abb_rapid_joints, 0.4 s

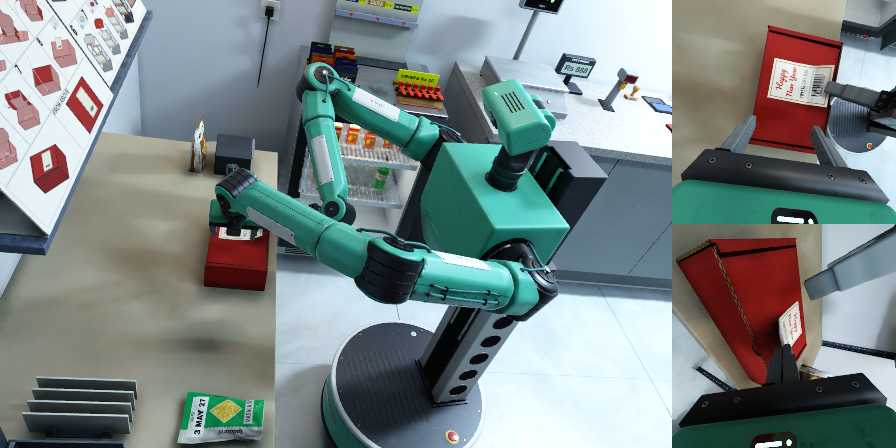R joints 108 22 -116 123 -134 99 30, 583 -118 108, 77 -34 -54, 54 -10 84, 0. L joints 112 10 -114 71 -47 65 -50, 670 -52 148, -5 -34 -94, -99 14 0, 81. Torso joints 547. Base. Camera 799 865 1052, -29 -69 -66, -96 21 20
T_ROB_R: MoveAbsJ [107.9,22.0,-116.0,122.5,-133.5,99.2,29.9], vmax, fine, tool0;
T_ROB_R: g_MoveTo 0.1;
T_ROB_L: MoveAbsJ [111.7,10.1,-114.3,70.6,-47.5,65.4,-49.6], vmax, fine, tool0;
T_ROB_L: g_MoveTo 80.7;
Set_torso [546.9];
Set_base [0.0,0.0,0.0];

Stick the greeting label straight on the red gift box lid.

T_ROB_R: MoveAbsJ [107.9,22.0,-116.0,122.5,-133.5,99.1,29.9], vmax, fine, tool0;
T_ROB_R: g_MoveTo 0.2;
T_ROB_L: MoveAbsJ [112.9,-2.3,-118.7,62.8,-49.3,70.9,-44.9], vmax, fine, tool0;
T_ROB_L: g_MoveTo 45.7;
